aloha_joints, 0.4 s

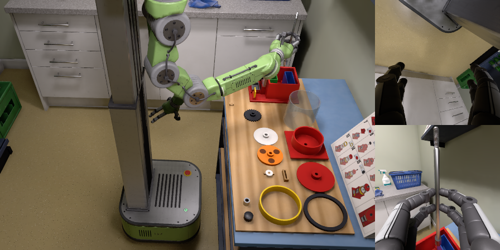R joints -22 -10 40 74 85 -46 34, 573 167 1157, 51 86 0, 86 -51 1, 3, tips 19 -10 145, 18 10 145, -18 9 146, -18 -10 145. L joints -3 -32 24 35 147 64 -152, -2 257 591, -44 24 -87, -80 -55 25, 126, tips 18 74 147, 18 -74 147, -18 -74 147, -18 74 147. Torso joints 826. Base. Camera 176 -1184 1939, -2 71 -70, 100 4 1
[-0.044, -0.564, 0.423, 0.604, 2.564, 1.120, -2.645, 1.00, 0.018, 0.074, 0.147, 0.018, -0.074, 0.147, -0.018, -0.074, 0.147, -0.018, 0.074, 0.147, -0.387, -0.174, 0.701, 1.290, 1.478, -0.802, 0.587, 0.03, 0.019, -0.010, 0.145, 0.018, 0.010, 0.145, -0.018, 0.009, 0.146, -0.018, -0.010, 0.145, 0.826, 0.000, 0.000, 0.000]

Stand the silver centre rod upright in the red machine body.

[-0.033, -0.561, 0.421, 0.601, 2.558, 1.118, -2.650, 1.00, 0.018, 0.074, 0.147, 0.018, -0.074, 0.147, -0.018, -0.074, 0.147, -0.018, 0.074, 0.147, -0.384, -0.162, 0.649, 1.279, 1.534, -0.788, 0.507, 0.00, 0.019, 0.016, 0.131, 0.018, -0.025, 0.123, -0.018, -0.026, 0.123, -0.018, 0.025, 0.123, 0.826, 0.000, 0.000, 0.000]
